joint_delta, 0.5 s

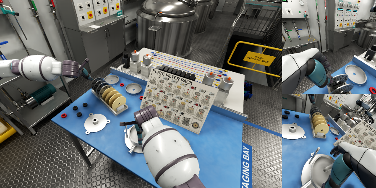R joints 112 72 -91 123 72 -57 25, 632 -271 91, -8 -6 -99, 86 50 -10, 119, tips 22 -15 151, 30 136 150, 6 135 152. L joints 109 50 -85 113 39 -99 141, 797 245 155, 48 -15 -87, -31 -95 0, 17, tips 21 -40 153, 30 -77 154, 6 -76 154. Torso joints 436. Base. Camera 243 -471 773, 65 34 -68, 48 -88 2

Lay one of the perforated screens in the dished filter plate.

R589501547480617407454500t497487493i500510493m500509494 L498499499498499501501501t500500500i500500500m500500500 T502 B500500500
